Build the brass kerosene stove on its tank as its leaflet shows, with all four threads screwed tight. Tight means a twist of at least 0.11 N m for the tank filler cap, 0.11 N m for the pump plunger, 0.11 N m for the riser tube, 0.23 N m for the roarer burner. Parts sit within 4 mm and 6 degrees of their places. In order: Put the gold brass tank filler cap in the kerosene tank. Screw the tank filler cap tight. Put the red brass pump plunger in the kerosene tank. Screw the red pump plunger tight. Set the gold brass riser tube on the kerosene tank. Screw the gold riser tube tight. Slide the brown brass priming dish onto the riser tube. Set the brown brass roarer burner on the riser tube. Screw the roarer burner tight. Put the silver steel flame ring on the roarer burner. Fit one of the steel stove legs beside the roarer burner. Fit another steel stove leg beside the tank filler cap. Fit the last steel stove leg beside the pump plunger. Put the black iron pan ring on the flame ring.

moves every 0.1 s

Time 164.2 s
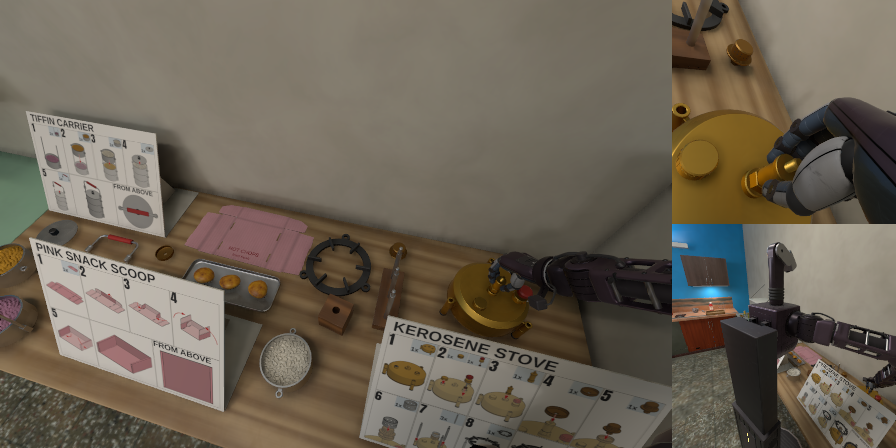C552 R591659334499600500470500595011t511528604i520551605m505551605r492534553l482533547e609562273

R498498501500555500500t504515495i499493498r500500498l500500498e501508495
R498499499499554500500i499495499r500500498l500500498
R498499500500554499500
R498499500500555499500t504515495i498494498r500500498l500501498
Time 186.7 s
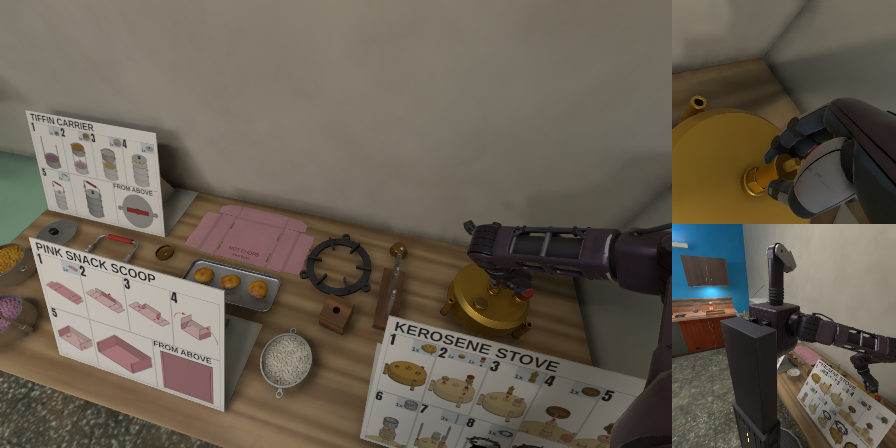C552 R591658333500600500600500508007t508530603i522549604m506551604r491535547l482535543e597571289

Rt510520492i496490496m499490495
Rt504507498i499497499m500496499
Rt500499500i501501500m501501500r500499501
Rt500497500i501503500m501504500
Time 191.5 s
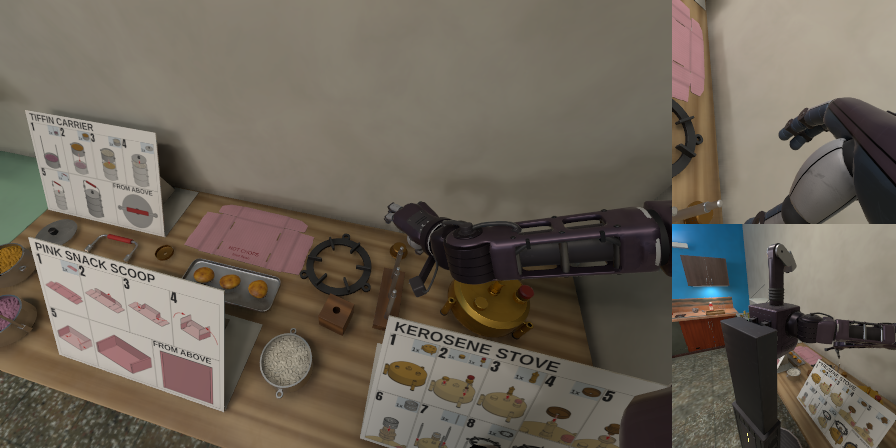C552 R532623341511591540440474576070t512498604i520580605m505580605r492534556l482532550e599556289

R484502501501491496500
hold
R499499499
hold
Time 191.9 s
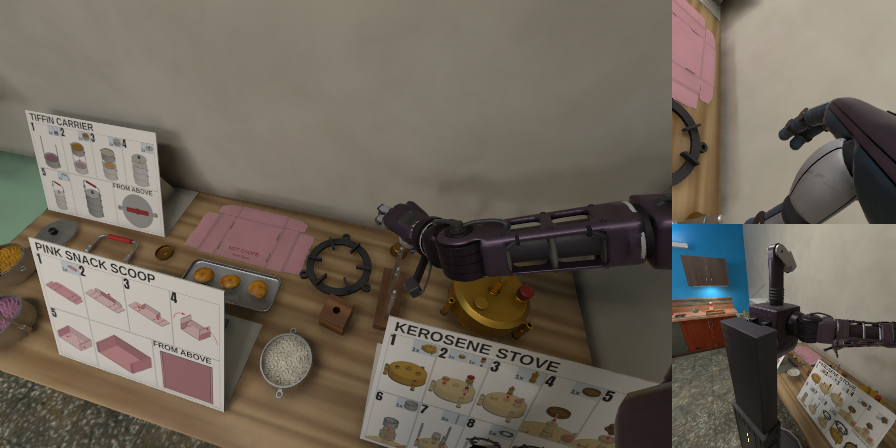C552 R530624342511591540435476572070t512498604i520581605m505580605r492534556l482532550e597556292

hold
Rt500499500i499501500m500495499
Rt500496500i496504500m499478493
R499500499t500494499i494507499m499461475
Rt500493499i494507499m500464462
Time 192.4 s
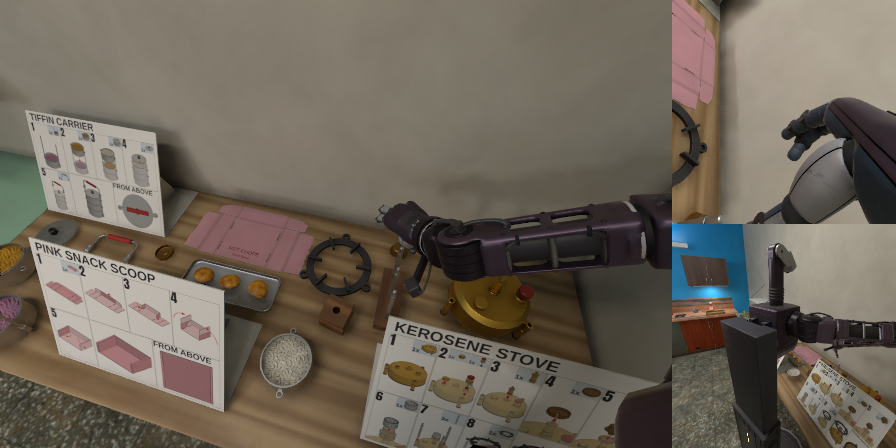C552 R530624342511591540435475572064t512495604i517585605m504557597r492534556l482532550e597556292

hold
hold
Rm500498494
Rm500499496
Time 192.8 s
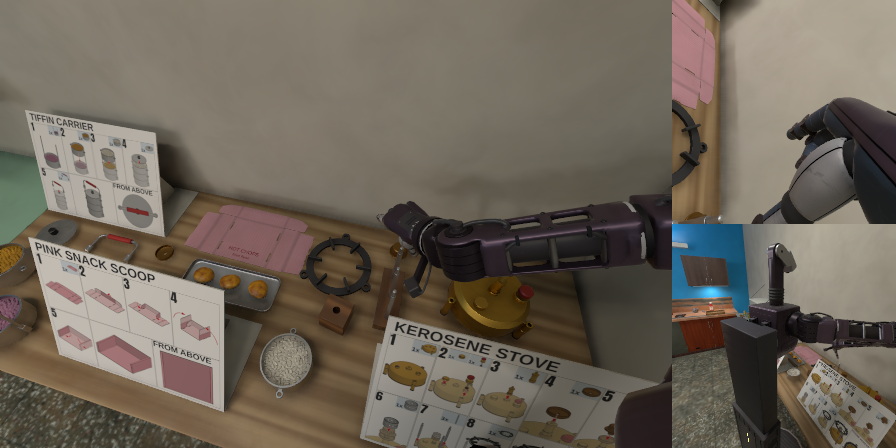C552 R530624342511591540435475572060t512490603i513587604m505537565r492534556l482532550e597556292

Rm500500497
B502505500
B505514500
B510524500
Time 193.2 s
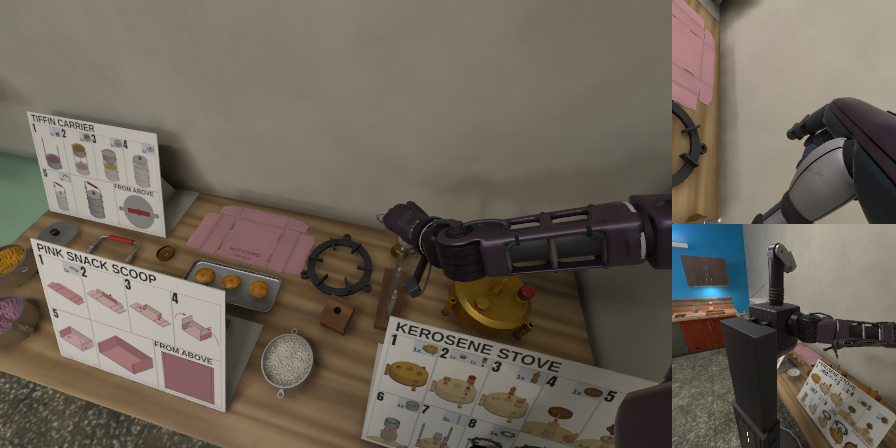C552 R529624342510591541436475572060t512490603i513587604m505537563r492534556l482532550e595556293

B513533500
B517542500
B520550500
B522556501
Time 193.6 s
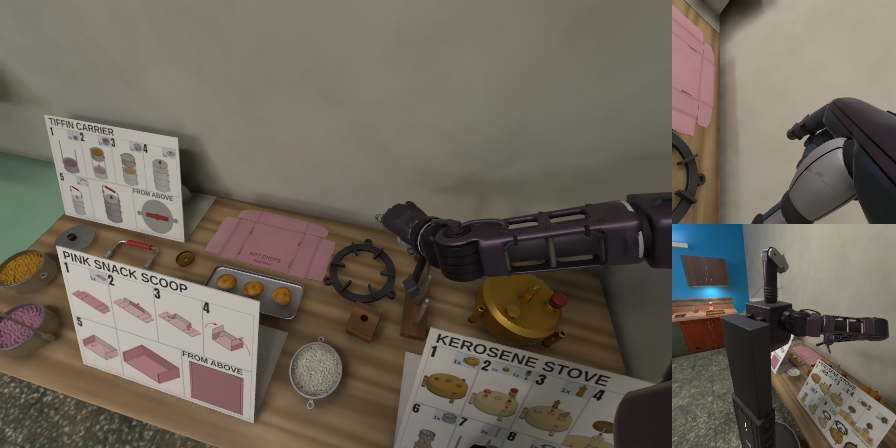C552 R529624342511591541435475572060t512490603i513587604m505537562r492534556l482532550e596556293

B524561501
B525564500
B526566500
B525565501
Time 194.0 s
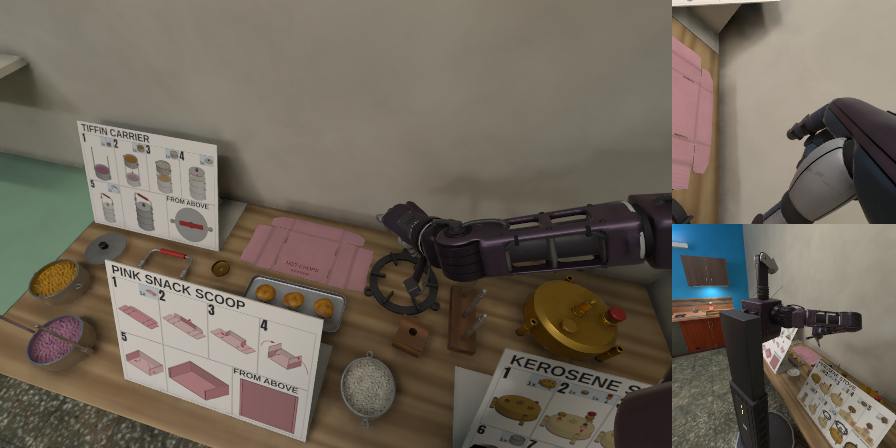C552 R529624342511591540435476572060t512490603i513587604m505537562r492534556l482532550e597556292

B525564501
B524561500
B522556500
B519549500
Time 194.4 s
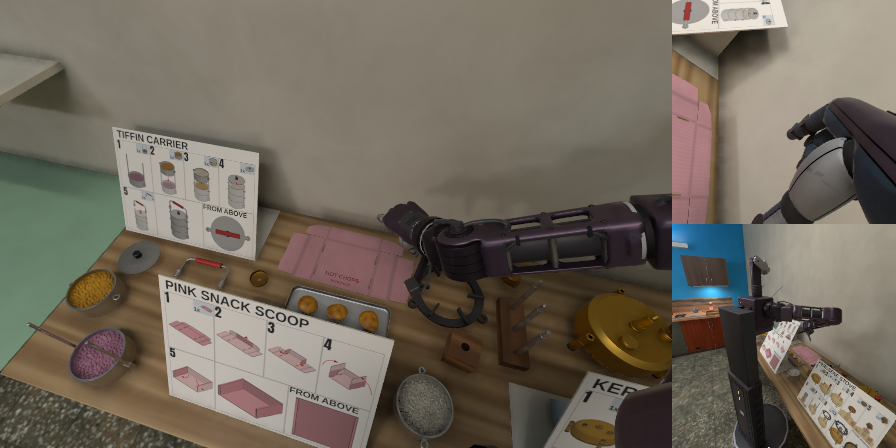C552 R530624342511591540435476572060t512490603i513587604m505537562r492534556l482532550e598556292

B516541500
B513532500
B509523500
B505514500
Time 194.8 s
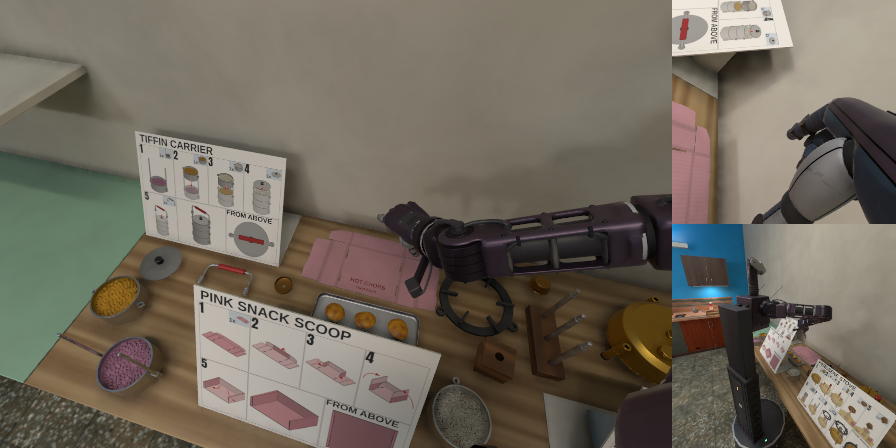C552 R530624341511591540435476572060t512490603i513587604m505537562r492534556l482532550e598556291

hold
hold
hold
hold
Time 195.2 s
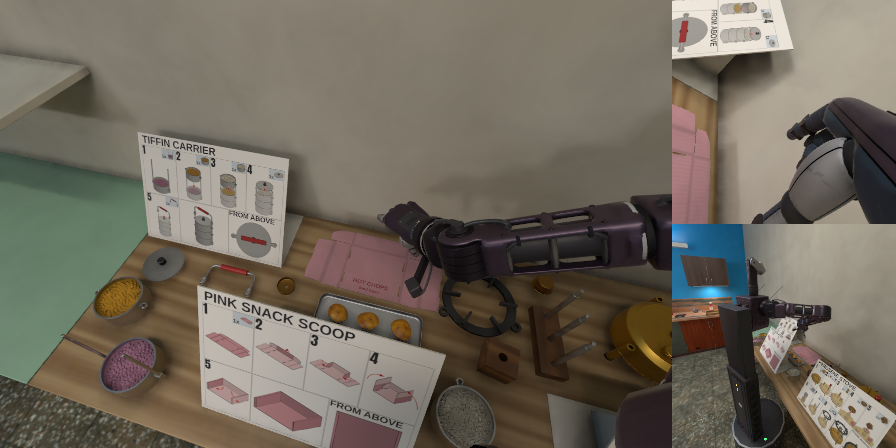C552 R530624342511591540436475572060t512490603i513587604m505537562r492534556l482532550e597556292

hold
hold
hold
hold
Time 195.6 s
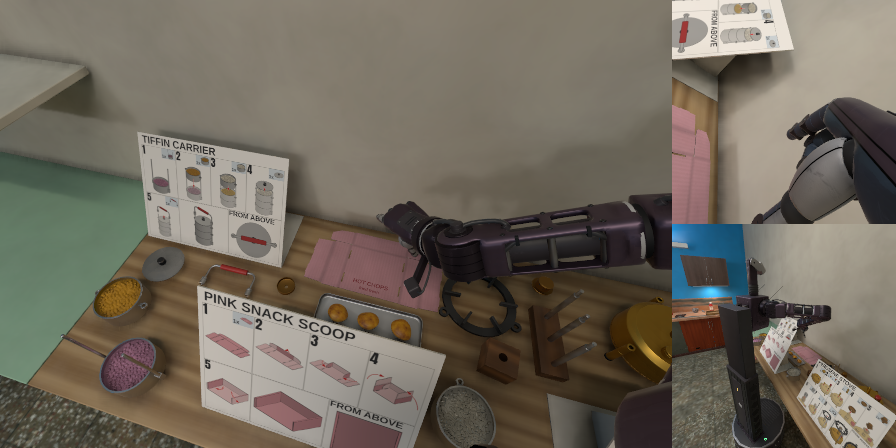C552 R530624342511591540435476572060t512490603i513587604m505537562r492534556l482532550e597556292

hold
hold
hold
R498504499e500504500
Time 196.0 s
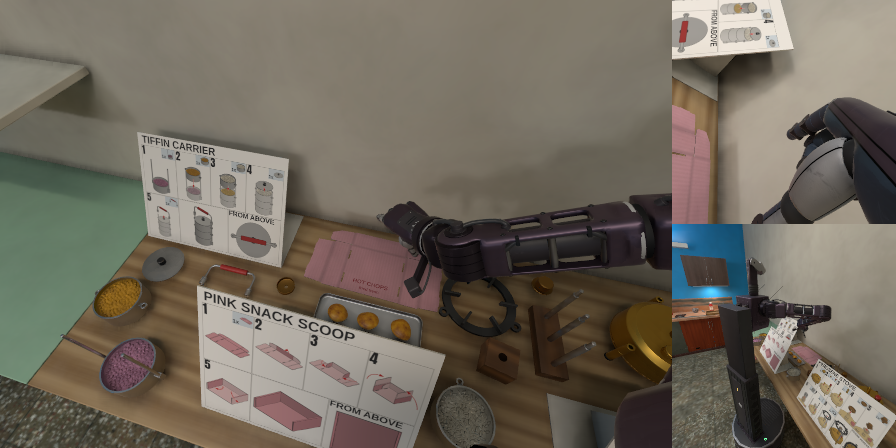C552 R530624342511591540435475572060t512490603i513587604m505537562r492534556l482532550e597556292

R499512499e501512499
R499520499e501520499
R500525500e500525500
R499526500e500525500
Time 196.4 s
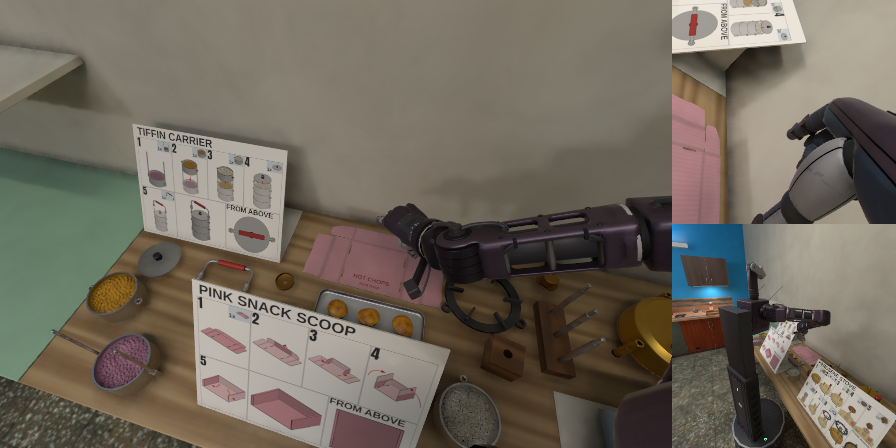C552 R530625342511591540436476572060t512490603i513587604m505537562r492534556l482532550e597556292

R499524499e501524499
R499519499e501520499
R499512499e502515498
hold
